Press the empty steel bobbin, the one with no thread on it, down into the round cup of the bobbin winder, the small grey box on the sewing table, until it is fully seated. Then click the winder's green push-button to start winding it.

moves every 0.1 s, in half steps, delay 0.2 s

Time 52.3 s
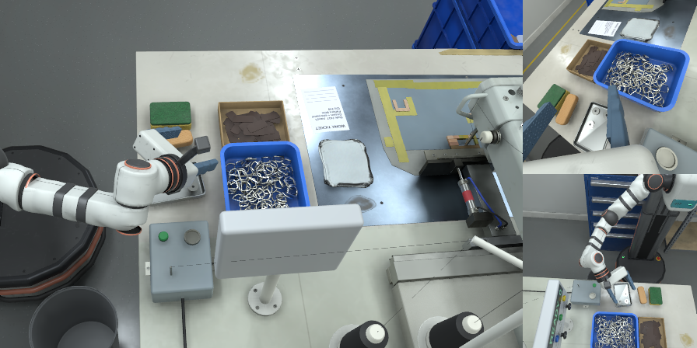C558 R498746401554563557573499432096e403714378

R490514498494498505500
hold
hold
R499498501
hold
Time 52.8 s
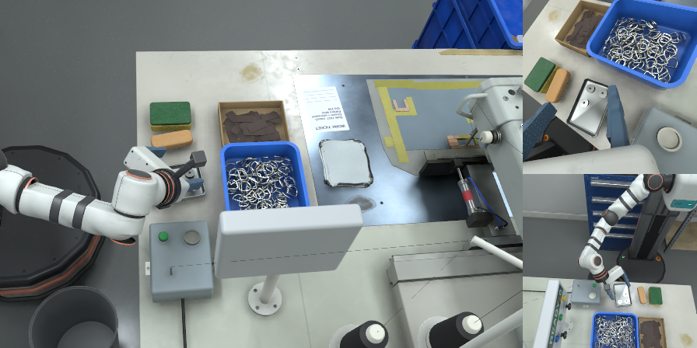C558 R494753399547570554576500435096e403714378

R500506506500500500460
R502524517500498500460
R503544530500496500460
R505560538500494500460
R504564537500494500460
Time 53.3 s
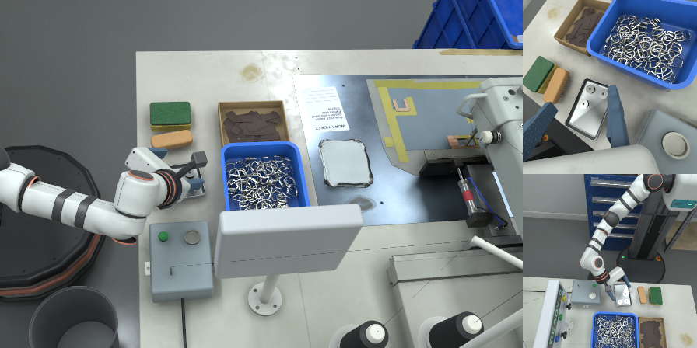C558 R494759402546570555577500436073e404716381

R502554526499496501474
R499536514
R498516507500498500500
hold
R499498501
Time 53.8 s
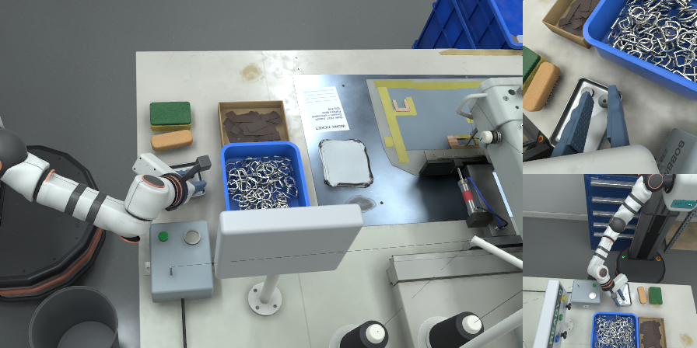C558 R495771408543570556579500439028e407719389

hold
R499500501
R497504503499502499500
R494508503
R496510501
R499510501
R499506501
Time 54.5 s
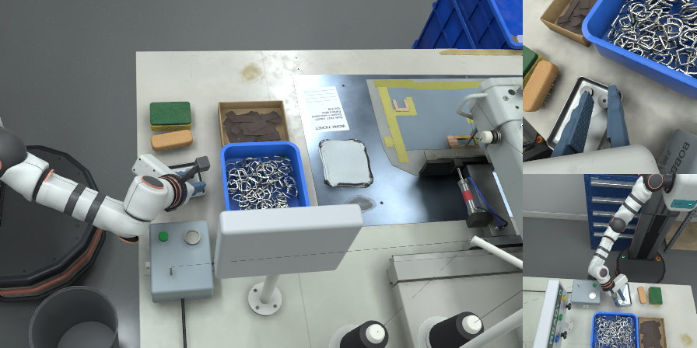C558 R495773408544570556579500438028e407720389

R499502501
hold
R499500501500500500487
hold
hold
hold
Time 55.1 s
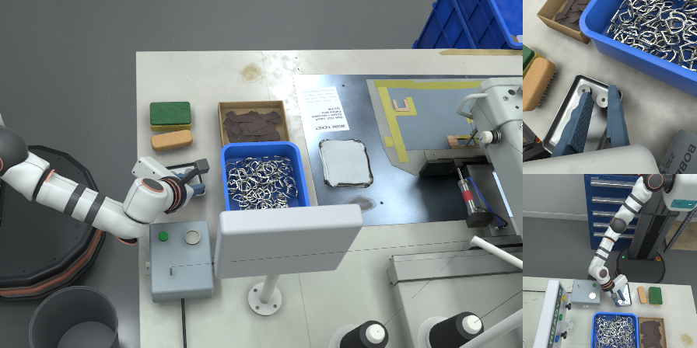C558 R495774408544570556579500438028e407720389

hold
hold
hold
R499498501500500500492
hold
hold
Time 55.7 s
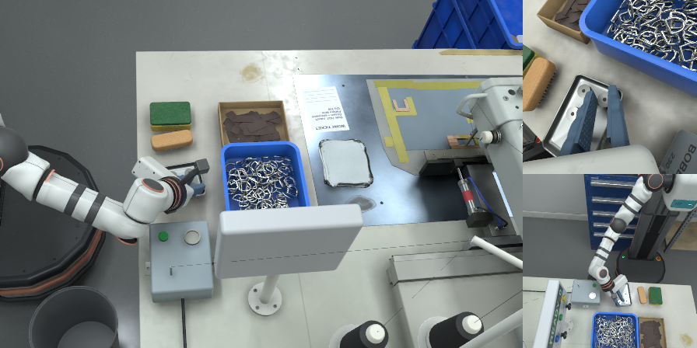C558 R495774408544570556579500438022e407720389

hold
hold
R497498503
hold
R497498503
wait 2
R499474499
R499448490497504500500
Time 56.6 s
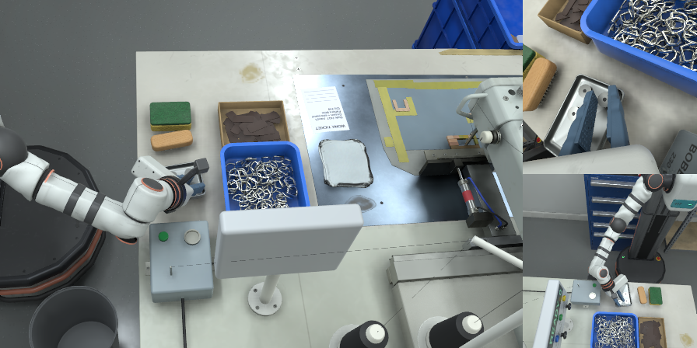C558 R494774409544570556579500438022e407720389

R498436474499514501500
R497434462500524500500
R498446456501532499500
R499462457501534499500
R499474457500534497500
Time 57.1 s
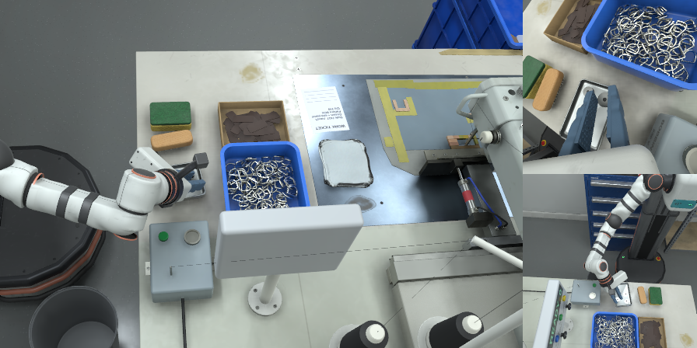C558 R494760402551571548569500428022e400717379

R499482457499534499500
R499486457500536500500
R500488459500536500500
R500492459499534499500
R499496457499534499500
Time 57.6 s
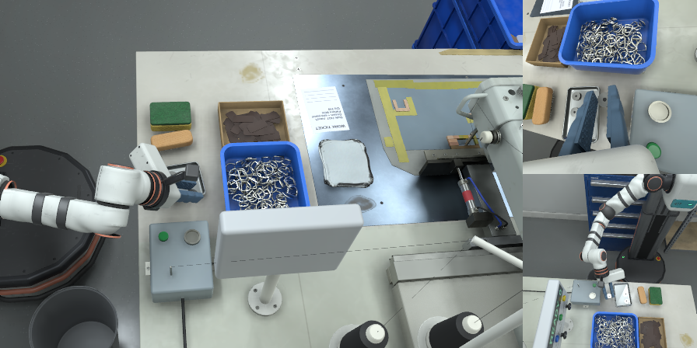C558 R494754389564571529541500409022e393712371

R497496459501534499500
R499498460501534499500
R497502459500536500500
R499504460500536500500
R499512463500532500500
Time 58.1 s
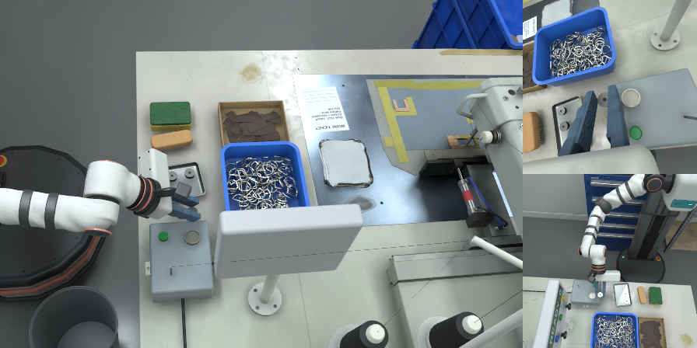C558 R494754377571570507510500400022e390707367

R498516469500528500500
R498510483500516500500
hold
hold
hold
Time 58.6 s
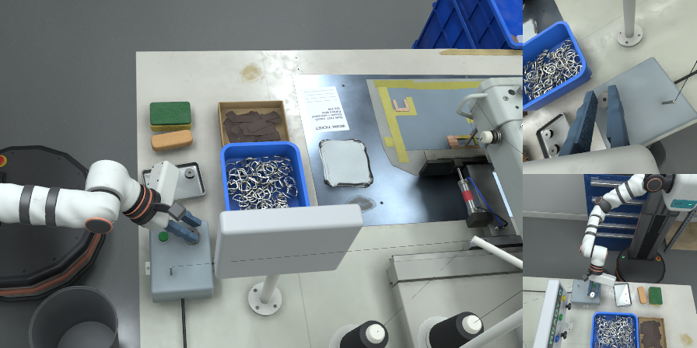C558 R494756369571570490487500401022e390707367

hold
hold
hold
R500500503
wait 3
R496504501499502501500
R496510501
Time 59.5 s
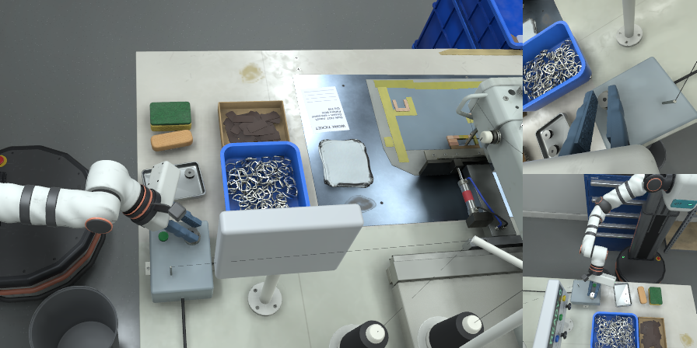C558 R494757369571570491487500401022e390708367

R499512501
R499510501
R499510501
R499510501
hold
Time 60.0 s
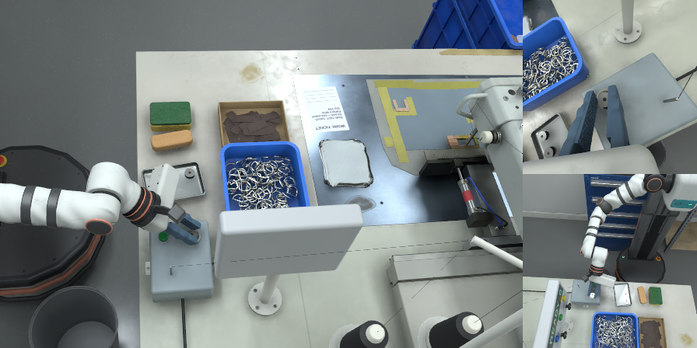C558 R494760369570570490486499401022e390709368

hold
hold
R499504501
R499500501500500500510
R499500501500500500509
hold
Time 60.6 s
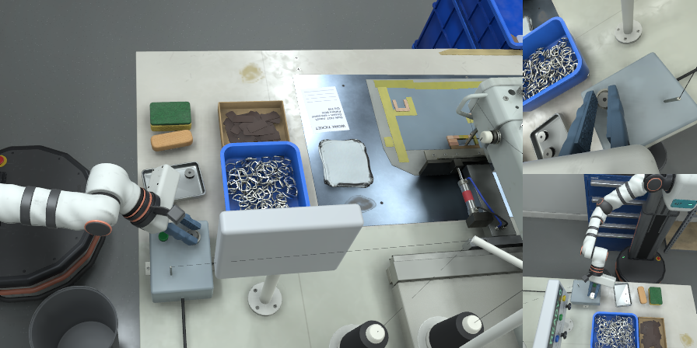C558 R494760369571570490486500401022e390709368

hold
hold
hold
R489478502499506501500
R474462502499514501469
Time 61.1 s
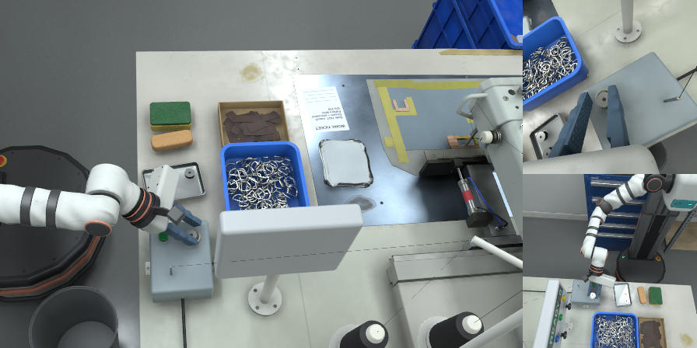C558 R494760369571570490486500401031e390709368

R456468505501524501500
R444484510501530501500
R447504511500530500500
R459518508500524500500
R479514506500514500500
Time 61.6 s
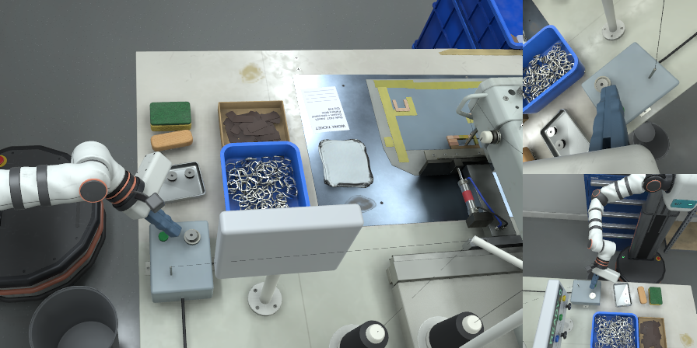C558 R483754371566570475465500406000e386700362

hold
R499500501
hold
R500502503
R500510503
R500518500500498500500
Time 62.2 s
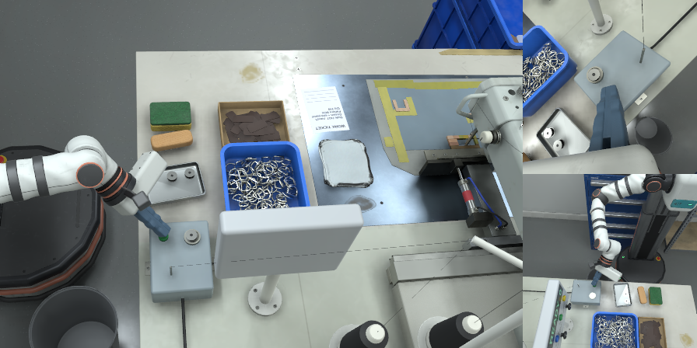C558 R480756371565570471459500409000e385702362

R500520500
R500518503
R500512503
hold
hold
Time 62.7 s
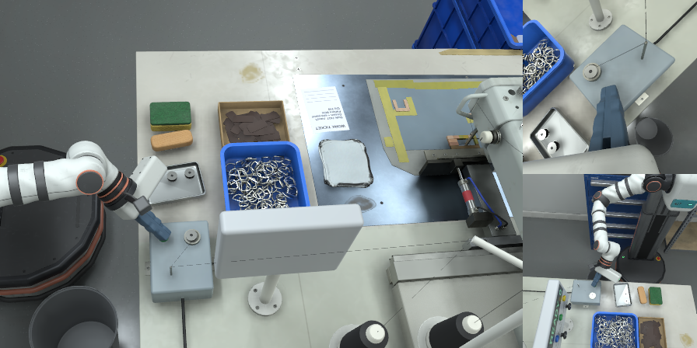C558 R480760371565570471460500408000e384705364

R500480503
R500450503503500503540
R501428501501500501540
R499422501500500500540
R497430503499500501540
